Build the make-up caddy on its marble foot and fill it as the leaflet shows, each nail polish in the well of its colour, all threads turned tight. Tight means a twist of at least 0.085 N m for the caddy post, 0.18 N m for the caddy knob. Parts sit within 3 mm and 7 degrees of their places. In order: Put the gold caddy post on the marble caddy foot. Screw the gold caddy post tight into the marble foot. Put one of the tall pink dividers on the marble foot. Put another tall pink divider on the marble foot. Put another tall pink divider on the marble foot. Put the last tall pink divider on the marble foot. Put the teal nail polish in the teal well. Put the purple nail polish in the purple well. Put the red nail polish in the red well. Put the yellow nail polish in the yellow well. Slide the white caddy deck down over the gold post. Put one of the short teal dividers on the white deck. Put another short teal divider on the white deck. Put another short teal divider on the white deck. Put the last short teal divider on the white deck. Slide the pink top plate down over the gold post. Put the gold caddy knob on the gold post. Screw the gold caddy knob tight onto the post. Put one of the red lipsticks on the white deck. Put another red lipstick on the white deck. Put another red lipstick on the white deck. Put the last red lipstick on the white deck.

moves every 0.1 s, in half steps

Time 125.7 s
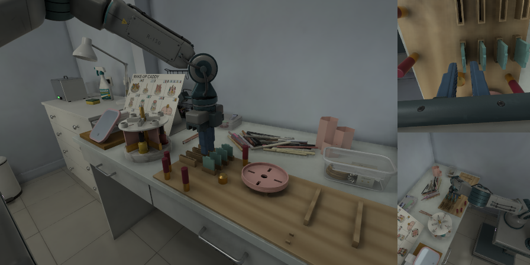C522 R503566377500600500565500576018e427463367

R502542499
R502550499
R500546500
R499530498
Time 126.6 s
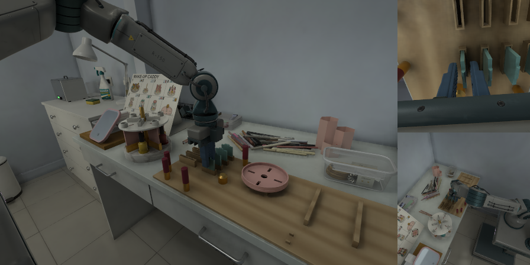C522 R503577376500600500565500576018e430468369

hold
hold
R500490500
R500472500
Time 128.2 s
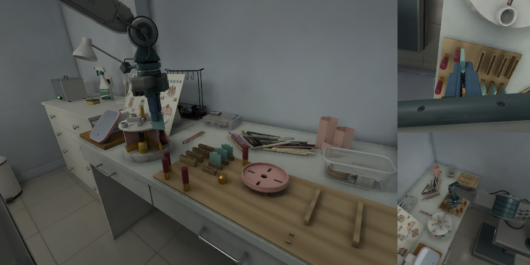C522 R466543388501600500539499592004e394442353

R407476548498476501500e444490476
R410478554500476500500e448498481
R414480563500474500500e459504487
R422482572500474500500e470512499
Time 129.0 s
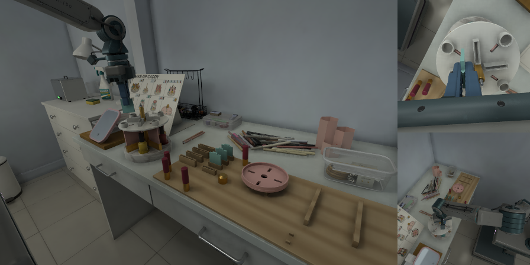C522 R435536416501600500504500600004e382448354

R504524533501492502500
R505514512
hold
hold
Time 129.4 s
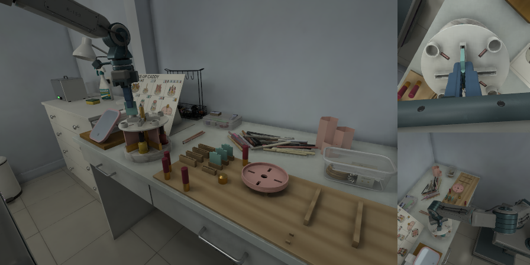C522 R436540423500600500498500600004e384451357

R500514500
R500528500
R502536499
R502532499500502500500
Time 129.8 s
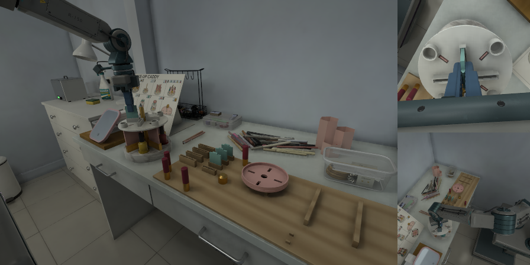C522 R436544423500600500498500600004e385453359

R503520500
hold
hold
R500502500500500500514
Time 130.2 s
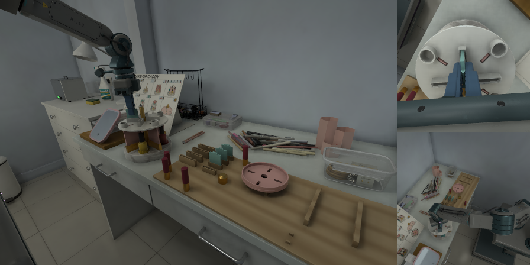C522 R436547423500600500499500600004e385454360

hold
R500502500
hold
R500488500
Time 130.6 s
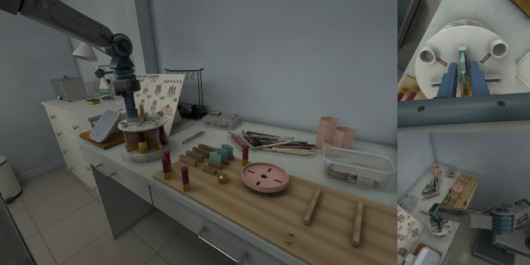C522 R436547423500600500499500600018e385454360

R500470500
R505448496
R515432490500504500500e502476483
R539436478500512500500
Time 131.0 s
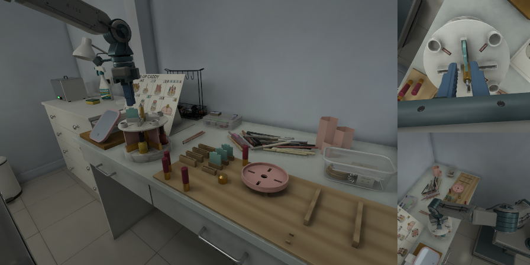C522 R437538422500600500500500600018e385450357

R566458464500518500500
R588484453500524500500
R597506448500528500500
R597522448500528500500e542508517
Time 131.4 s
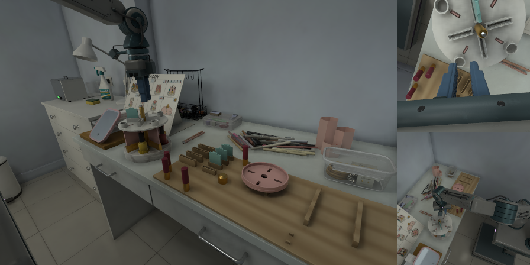C522 R456533412500600501519499598018e392446356

R596532447500528500500
R595540448499526498500
R593542449499526498500
R591544451500526500500
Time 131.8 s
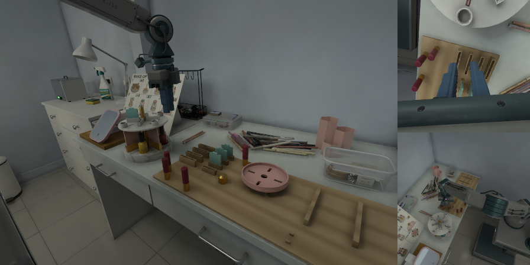C522 R476542401500600500538500592018e403450360

R592544448500526500500e560530523
R592546448500526500500e563536523
R590548452500526500500
R588552453500526500500
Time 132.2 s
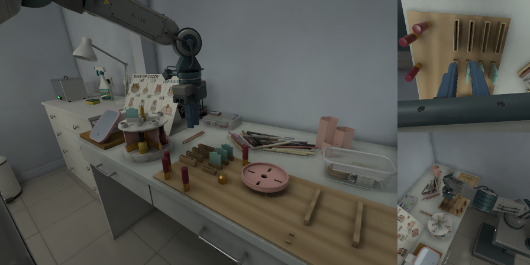C522 R495552390499600500555500583018e417456365

R584558454502524499500
R569562461500520497500
R544560474499512498500e541542513
R524542488500506500500e522532511
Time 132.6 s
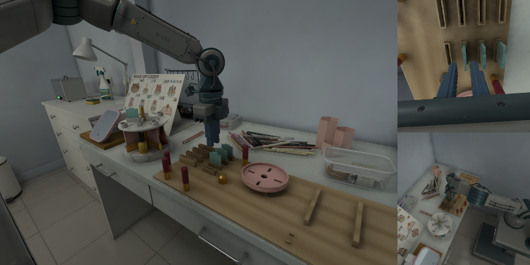C522 R508565383500600500565500576018e430465367

R509520495
hold
hold
hold
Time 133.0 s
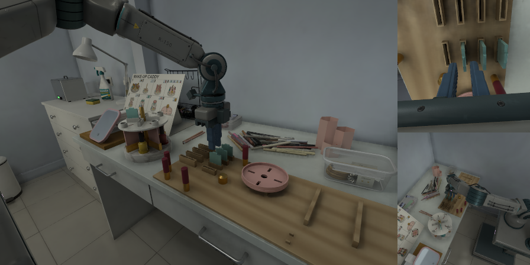C522 R508566383500600500565500576018e431467368

hold
R498520501
R498542501
R500552500
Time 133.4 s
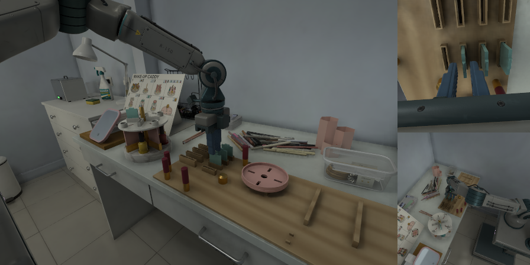C522 R508570383500600500565500576018e432469369

R502548499
R500528500
R500510500
hold
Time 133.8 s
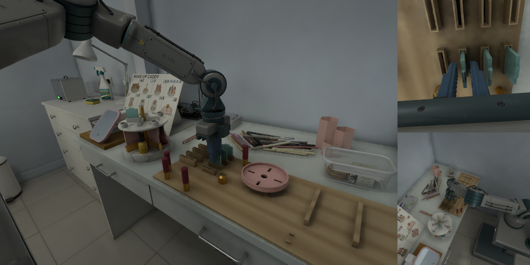C522 R508577383500600500565500576018e434473370

hold
R500500500500502500482
hold
hold
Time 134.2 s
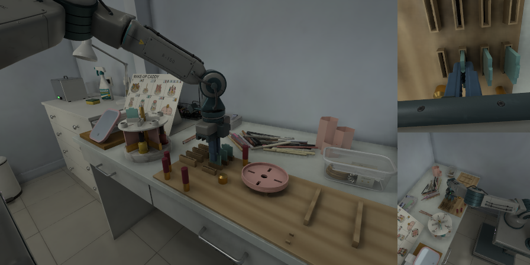C522 R508577383500600500566500575004e434473370

hold
R500496500
R500482500
R500464500
R497446500500496500500e481472492
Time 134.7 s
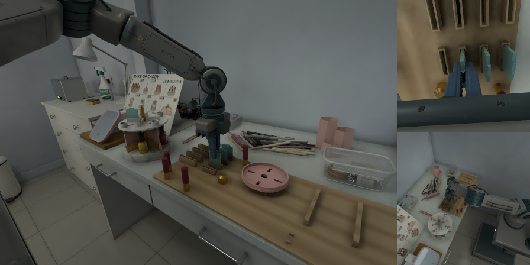C522 R508573383500600500566500575004e433470369

R493434504500492500500
R476422512500476500500
R461414519499458498500
R442420527499440498500
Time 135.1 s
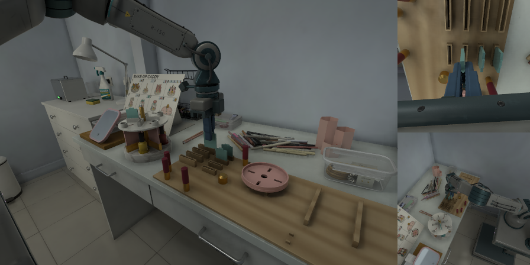C522 R504557385501600500552499585004e426460365

R431432533498428501500e446444475
R422444538498420501500
R417452540498414501500
R412460541498410501500
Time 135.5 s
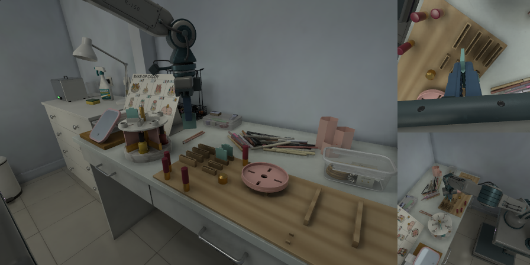C522 R488544393500600500497500600004e415448359

R413464543500408500500e457460470
R410470545500406500500
R408472545497406500500
R409476544497404500500
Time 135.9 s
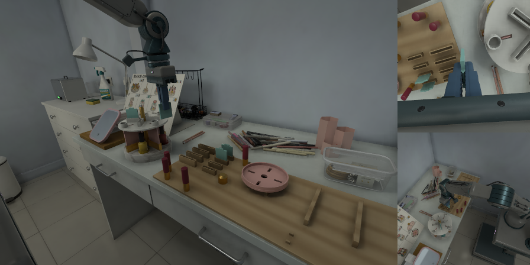C522 R471538401500600500440500580004e407440353

R410482545500404500500
R412494544500408500500e479488484
R417506540498414501500e479498494
R439522530498436501500e488506505
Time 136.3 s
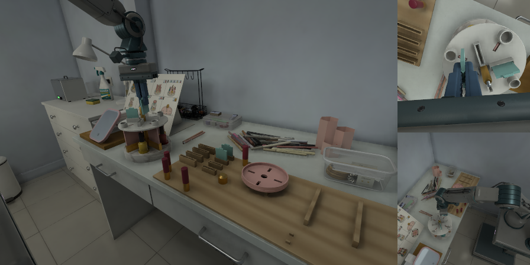C522 R450536411501600500401501516004e402437349

R466530518501462502500
R487524506501484502500
hold
R500500500
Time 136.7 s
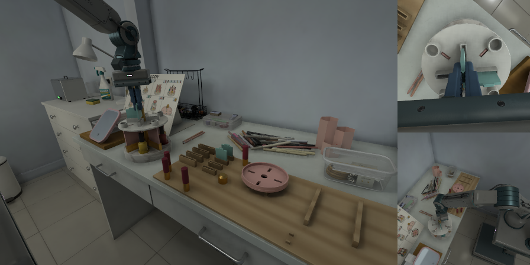C522 R445540414500600500400500499004e402438351

hold
R500502500
R499512498
R499524498499500498500
R499532498
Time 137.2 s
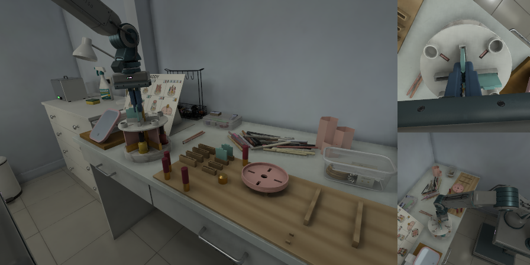C522 R445543414500600500400500499004e402439352

R499530498
R502518499
hold
hold
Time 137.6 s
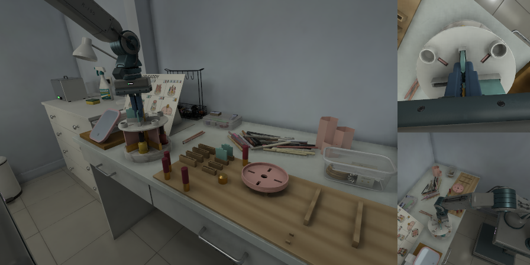C522 R445547414501600500400501499004e402441353

R500502500500500500514
hold
hold
hold
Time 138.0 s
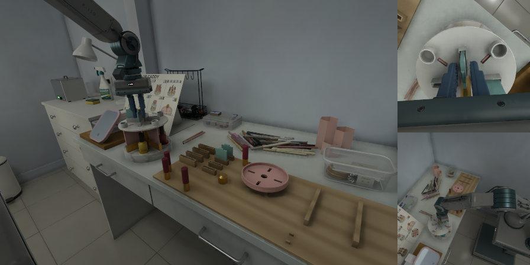C522 R445547414500600500400500499018e402441353

R500496500
R500482500
R502462499
R507442496500496500500
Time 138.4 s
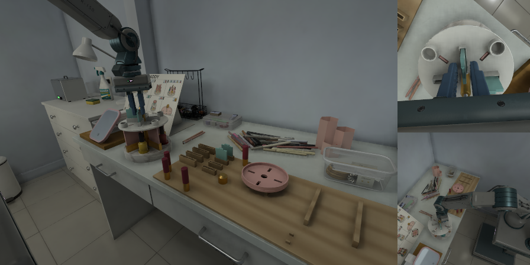C522 R445543414501600500400501499018e402439351

R519432492500492500500e505476475
R546444483500484500500
R571464476498476501500
R590492470498470501500
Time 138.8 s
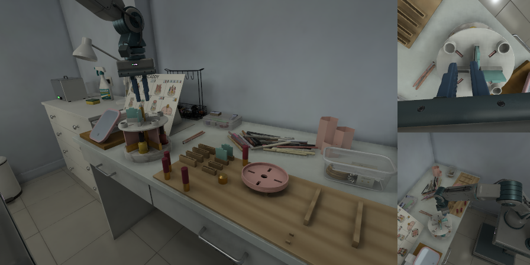C522 R454532410500600500401500488018e407435347

R595514468500468500500
R596528465500466500500
R596534465500466500500e559516511
R597534467500468500500
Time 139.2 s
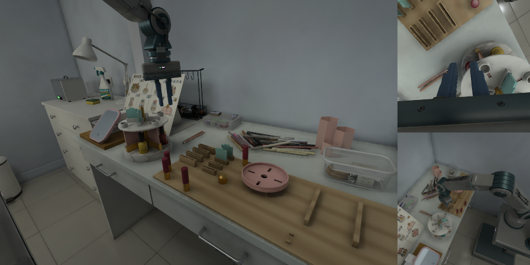C522 R471536404500600500406500467018e420436348

R597536467499468498500
R594538467500466500500
R591542466502468499500
R591546469502470499500
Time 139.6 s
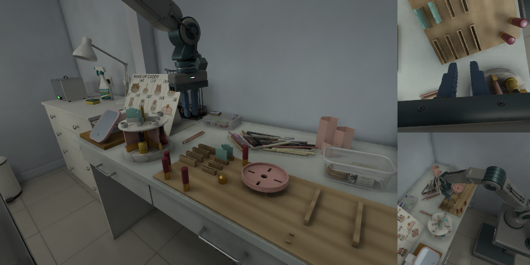C522 R494545396500600500418500443018e435441349

R587554470500470500500e567540509
R579564474500472500500
R568570475502476499500
R544568482502484499500
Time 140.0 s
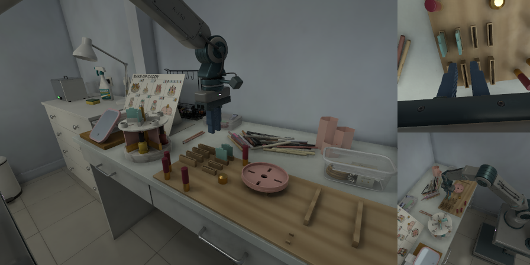C522 R511558390500600500432500427018e449451351

R525556490500492500500
R509532498
hold
hold
